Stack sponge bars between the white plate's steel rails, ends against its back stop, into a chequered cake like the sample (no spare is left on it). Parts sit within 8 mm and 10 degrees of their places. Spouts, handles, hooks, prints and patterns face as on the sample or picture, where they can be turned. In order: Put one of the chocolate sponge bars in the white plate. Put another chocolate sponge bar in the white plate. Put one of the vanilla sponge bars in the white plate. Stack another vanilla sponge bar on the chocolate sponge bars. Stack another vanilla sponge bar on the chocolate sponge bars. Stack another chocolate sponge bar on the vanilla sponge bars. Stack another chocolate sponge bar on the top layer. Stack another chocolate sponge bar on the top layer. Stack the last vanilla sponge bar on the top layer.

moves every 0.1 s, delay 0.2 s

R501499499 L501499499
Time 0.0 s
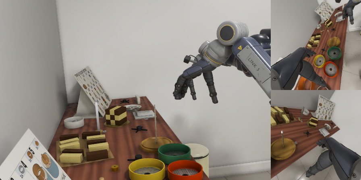C511 R553577579491599491441501581096t515488623i521606624m504606625r487607622l472604602e615539627 L548555480499600507578505438096t515512623i521394624m504394625r487393622l472396602e599562416

hold
Li501500500r500511501l500502501
L502500500i502500500m501500500r500542494l502524507
R502499500 Li502500500m502500500r502563467l506554496
Lr503551448l507561468
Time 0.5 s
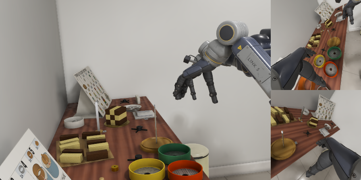C511 R553577578491599491441502581096t515488623i521606624m504606625r487607622l472604602e615539627 L548555480500600507578505438096t515512623i522395624m504394625r487400622l472398603e599562417

Ll504537454
Ll502511463
Ll500500483
Lr500499495l501500495
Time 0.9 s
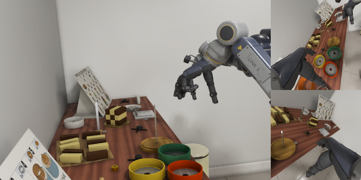C511 R554577579491599491441502581096t515488623i521606624m504606625r487607622l472604602e615539627 L548555480500600507578505438096t515512623i523394624m506394625r490460571l478461565e599562417

R501497499 L501497499l500500498
R501490499e499491500 L502490499r500500498e500491500
R501482500e499482500 L502482499r500500499e500483500
R502476500e499478500 L502476499e499478500
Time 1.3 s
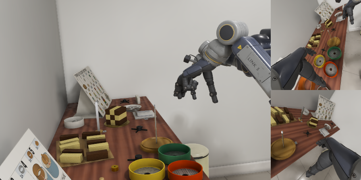C511 R553575578491599491441502581096t515488623i521606624m504606625r487607622l472604602e615537627 L548553480500600507578505438096t515512623i523394624m506394625r490460567l479461560e598560417

R502477499e498480500 L502477499e499479500
R501479499e498481500 L501479500e500481501
R501479499e499480500 L500479500e500480501
R501478499e499479500 L501479499e500479500
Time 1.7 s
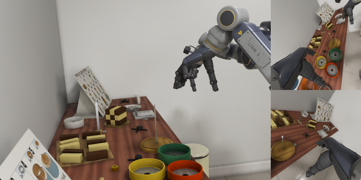C511 R554566579491599491441502581096t515488623i521606624m504606625r487607622l472604602e615530627 L548544480499600507578505438096t515512623i523394624m506394625r490460566l479461560e598553417

R502482499e499481500 L502482499e501482499
R502489499e500486500 L502489499e502489499
Le502496499
hold
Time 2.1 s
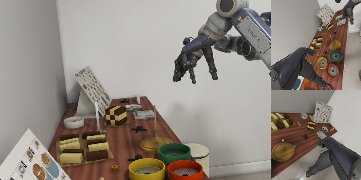C511 R554557578491599491441502581096t515488623i521606624m504606625r487607622l472604602e615520627 L548536480499600507578505438096t515512623i523394624m506394625r490460566l479461560e598543417

R501499500
hold
hold
B501498498
B504491493
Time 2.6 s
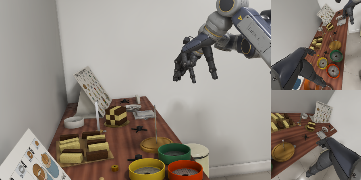C511 R553558578491599491441502581096t515488623i521606624m504606625r487607622l472604602e615520627 L548536480500600507578505438096t515512623i523394624m506394625r490460566l479461560e599543416

B507482485
B511472476
B514464469
B517456463
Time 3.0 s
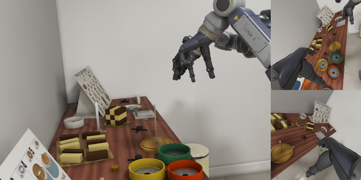C511 R553557583490599492443501582096t515488623i521606624m504606625r487607622l472604602e615520631 L545536484499600508577506436096t515512623i523394624m506394625r490460566l479461560e594543421

B519450458
B521446454
B522443451
B522440449
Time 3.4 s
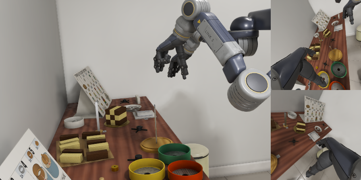C511 R548557616490599493454501589096t515488623i521606624m504606625r487607622l472604602e617520658 L527536519501600508568505427096t515512623i523394624m506394625r490460566l479461560e565543453

B522440449
B521441450
B520444452
B519449456
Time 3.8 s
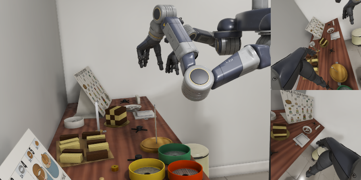C511 R549558655489599494468502595096t515488623i521606624m504606625r487607622l472604602e624520685 L513536563502600507555505417096t515512623i523394624m506394625r490460566l479461560e540543492

B518455462
B515462468
B512470474
B509479481
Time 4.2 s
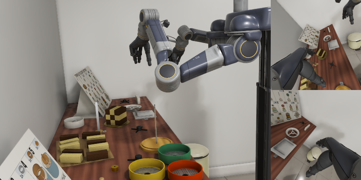C511 R554558684488599496480502598096t515488623i521606624m504606625r487607622l472604602e630520702 L507536597503600507545505411096t515512623i523394624m506394625r490460566l479461560e527543518

B505488489
B503495495
B510494491
B523487480
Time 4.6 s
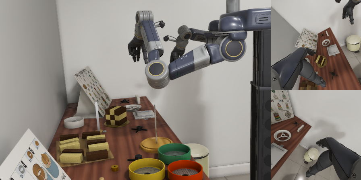C511 R557558699488599496486502599096t515488623i521606624m504606625r487607622l472604602e634520712 L506536615503600506540505408096t515512623i523394624m506394625r490460566l479461560e521543534

L497502504 B534479469
B542473462
B546471459
B544472460
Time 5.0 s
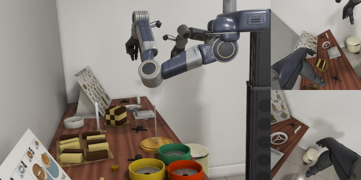C511 R556557710487599498493501600096t515488623i521606624m504606625r487607622l472604602e633520721 L499536629503600507533506406096t515512623i523394624m506394625r490460566l479461560e505543554

B538475465
B529481473
B517490484
hold
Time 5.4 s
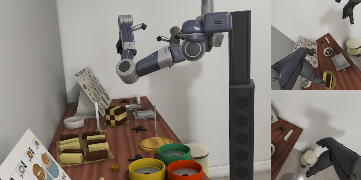C511 R554558732488599498504502600096t515488623i521606624m504606625r487607622l472604602e633520731 L488537658505600506523504403096t515512623i523394624m506394625r490460566l479461560e489543576

hold
hold
hold
hold
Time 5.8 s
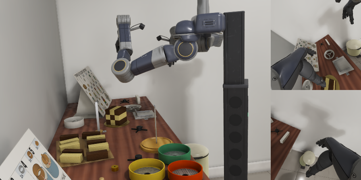C511 R555557735487599499506501600096t515488623i521606624m504606625r487607622l472604602e633520733 L487536663504600506520505402096t515512623i523394624m506394625r490460566l479461560e485543582

hold
hold
hold
hold
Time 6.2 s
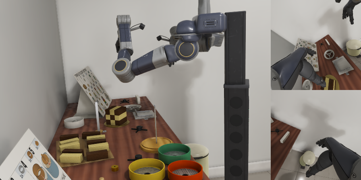C511 R554558736488599499506502600096t515488623i521606624m504606625r487607622l472604602e633520733 L487536664504600506520505402096t515512623i523394624m506394625r490460566l479461560e485543583

hold
L500499499t500494501i501510501m500507500
L500498500t500488501i501515501m500512500
Lt500488501i500514500m500512500
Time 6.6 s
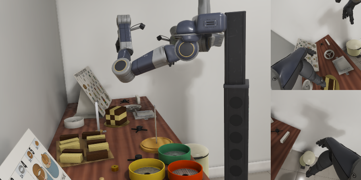C511 R555557736487599499506502600096t515488623i521606624m504606625r487607622l472604602e633520733 L487536663504600506520505402096t515512623i523394624m506394625r490460566l479461560e485543583

Lt500487500i500511500m500512500
Lt500488500i500512500m500512500
Lt500487500i500511500m500512500
Lt500494500i500505500m500511500
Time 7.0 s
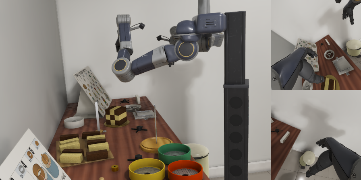C511 R555558736487599499506502600096t515488623i521606624m504606625r487607622l472604602e633520733 L487536664504600506520505402074t515499624i524411625m506408625r490460566l479461560e485543583

Lt500496500i500503500m500505500
L501499498t500497500m500503500
L501499497t500496500
Li500502500m500503500r500500499
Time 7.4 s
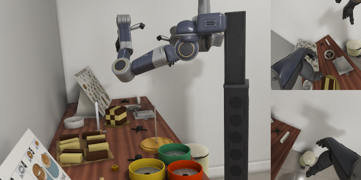C511 R555557736487599499506502600096t515488623i521606624m504606625r487607622l472604602e633520733 L487536664504600506520505402051t515487624i524421625m506421625r490460566l479461560e485543583

Lt500491499i499506499m500506499r500500497l500500498
Lt500499500i499500500m501500500r499500500l501500500
Lt500501500i500498500r500500501
Ll500500501
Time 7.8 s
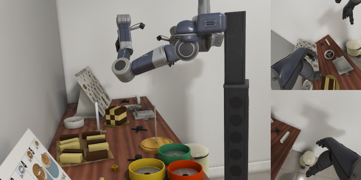C511 R555557736487599499506502600096t515488623i521606624m504606625r487607622l472604602e633520733 L487535663504600506520505402040t515481624i523426625m506425625r490460565l478461559e485543583

L498501500500499501500m500499500
L493503502501498503500e499499496
L487505503502497504500e497495489
L480507504502495506500e496493485
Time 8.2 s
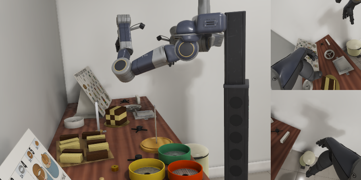C511 R555557736487599499506502600096t515488623i521606624m504606625r487607622l472604602e633520733 L486536664503600506521505402046t515483624i524422625m507423625r490460566l478461559e485542582

L474510504502494508500e497494485
L468514504502493510500e497493482
L462516502502493511500e497492479
L457519498502493513500e497490474
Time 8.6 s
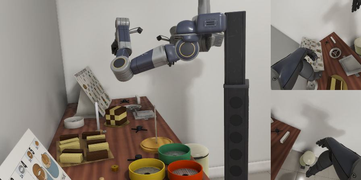C511 R555557736487599499506502600096t515488623i521606624m504606625r487607622l472604602e633520733 L477539666494600508527509404046t515483624i524422625m507423625r490460566l478461560e484540577

L452522493502494515500e498489471
L448524487501495517500e500489468
L447527480500496517500e501486470
L447530472498497517500e503486468
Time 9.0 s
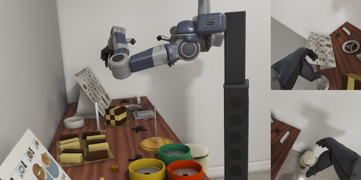C511 R555558736487599499506502600096t515488623i521606624m504606625r487607622l472604602e633520733 L454549665471595508534518408046t515483624i524422625m507423625r490460566l478461560e483534563

L449532465497499518500e505486468
L453533458496501517500e507487468
L459534452494502515500e509486468
L465535447493504513500e510485470
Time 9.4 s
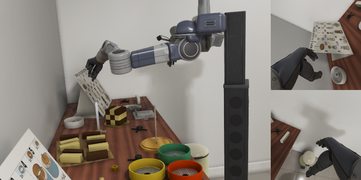C511 R555557736487599499506502600096t515488623i521606624m504606625r487607622l472604602e633520733 L432561655449586504532523408046t515483624i524422625m507423625r490460566l478461560e484529552

L472535444492505511500e511486473
L480535441492506509500e511485476
L487534442492506506500e511485479
L494532443492506504500e511488481
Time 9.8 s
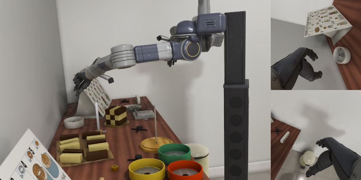C511 R555557736487599499506502600096t515488623i521606624m504606625r487607622l472604602e633520733 L414578628432573498521517404046t515483624i524422625m507423625r490460566l478461560e490521536

L500528446493506502500
L504525452494506501500
L505521458494505500500
L506517466495504499500
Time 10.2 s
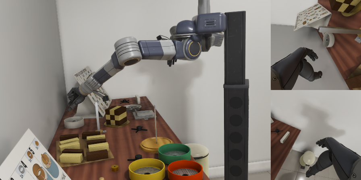C511 R555557736487599499506502600096t515488623i521606624m504606625r487607622l472604602e633520733 L412592603428569496511507401046t515483624i524422625m507423625r490460566l478461560e495517528

L506512475497502499500
L505507485498501499500
L503503493
hold
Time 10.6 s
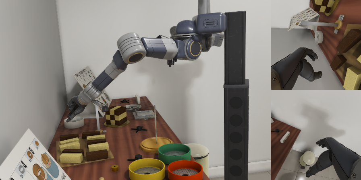C511 R555557736487599499506502600096t515488623i521606624m504606625r487607622l472604602e633520733 L415599590428569496506500400046t515483624i524422625m507423625r490460566l478461560e498515525

L501499499500500500500
hold
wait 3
L501499501
hold
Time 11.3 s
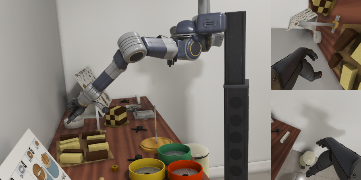C511 R555557736487599499506502600096t515488623i521606624m504606625r487607622l472604602e633520733 L415599589428570496505500400046t515483624i524422625m507423625r490460566l478461560e498514525

hold
L501501500
L499506500
L496512500
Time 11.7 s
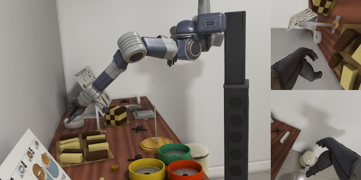C511 R555557736487599499506502600096t515488623i521606624m504606625r487607622l472604602e633520733 L415600589428570496505500400046t515483624i524422625m507423625r490460566l478461560e498515525

L496522500
L497530500
L499530500
L500526500t500496500i500504500m500504500
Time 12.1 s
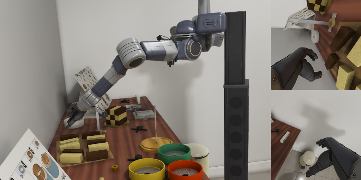C511 R555557736487599499506502600096t515488623i521606624m504606625r487607622l472604602e633520733 L413609589428570496505500400046t515483624i524422625m507423625r490460566l478461560e496523527

L501521500t500495500m500505500
L501516500t500495500i500505500m500505500
L501511499t500496500i500504500m500505500
L501506500t500496500i500504500m500505500
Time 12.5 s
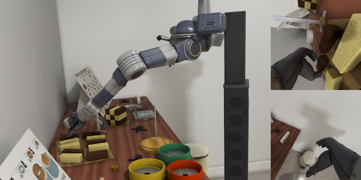C511 R555557736487599499506502600096t515488623i521606624m504606625r487607622l472604602e633520733 L413619589428570496505500400038t515479624i524426625m507427625r490460566l478461560e496533528

L501502500i500504500m500505500
Lt500496500i500504500m500505500
L501500499t500496500i500504500m500505500
Lt500499500i500504500m499500500
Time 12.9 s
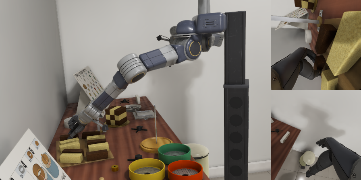C511 R555557736487599499506502600096t515488623i521606624m504606625r487607622l472604602e633520733 L413621589428569496505500400029t515476624i524431625m506433625r490460566l478461560e496535528

Lt500501500i500505500m500499500
Lt500496499i500501500m500503499r500500499
Lt500493499m500504499r500500497l501499498
Lm500504499e498498502
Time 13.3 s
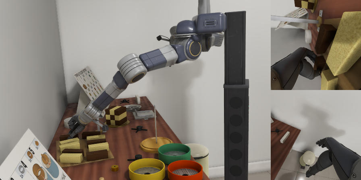C511 R555557736487599499506502600096t515488623i521606624m504606625r487607622l472604602e633520733 L413621589428570496505500400027t515476625i524434626m506433626r490460566l478461560e496535528

Li500502499r500500497l501500497e496495504
Lt501495499r500500497l500500498e494494506
Ll500500498e495493506
L501495500r500499498l500499498
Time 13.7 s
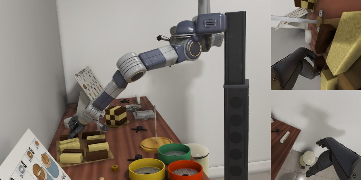C511 R555557736487599499506502600096t515488623i521606624m504606625r487607622l472604602e633520733 L413621589428570496505500400025t515474624i524434625m506434625r490460563l479460557e496534529

L501488500
L502479500e500481497
L504469502e500474496
L507460505e503469494
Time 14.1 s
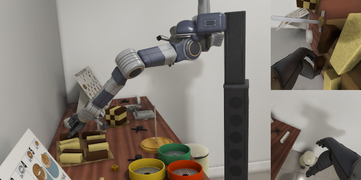C511 R555557736487599499506502600096t515488623i521606624m504606625r487607622l472604602e633520733 L413616589428570496505500400024t516473624i524434625m506435625r490459560l479459555e495527529

L511454509e506465493
L514452512e508466493
L518455515e510471493
L522457518e511478493
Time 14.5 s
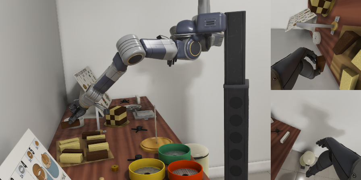C511 R555557736487599499506502600096t515488623i521606624m504606625r487607622l472604602e633520733 L417597593428570496505500400023t516473624i524434625m506436625r491459560l479459555e497513525

L525460521501499500500e512488489
L532460526e511496489
L533465527e507502492
L533472528500499500500e501506498
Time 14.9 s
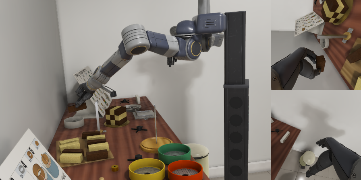C511 R555557736487599499506502600096t515488623i521606624m504606625r487607622l472604602e633520733 L428579603428570496506500400023t516473624i524434625m506436625r490459560l479459555e503507521

L534476530
L535480531500499500500
L537484532
L538488533
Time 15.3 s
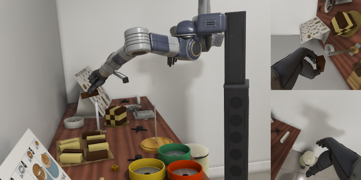C511 R555557736487599499506502600096t515488623i521606624m504606625r487607622l472604602e633520733 L441569614428570495507500400023t516473624i524434625m506436625r491459560l479459555e503509520

L538492533500499500500
L539496533e477508533
L539499534500499501500e476507540
L539502533e477509546
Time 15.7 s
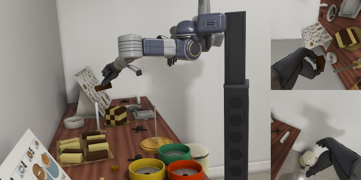C511 R555557736487599499506501600096t515488623i521606624m504606625r487607622l472604602e633520733 L460565631429570494509500400023t516473624i524434625m506436625r490459560l479459555e493515531

L539505533500499500500e479511551
L538509532e483512556
L538513532500499500500e486515558
L537516531500499500500e492516558
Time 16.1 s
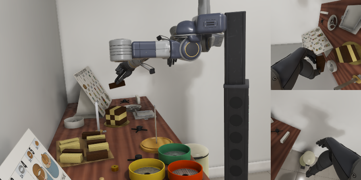C511 R555557736487599499506502600096t515488623i521606624m504606625r487607622l472604602e633520733 L477567647428569493510500401023t516473624i524434625m506436625r490459560l479459555e484519553

L536519530e498518557
L535523529e504519556
L533526528500499500500e508522552
L531530526e512521548
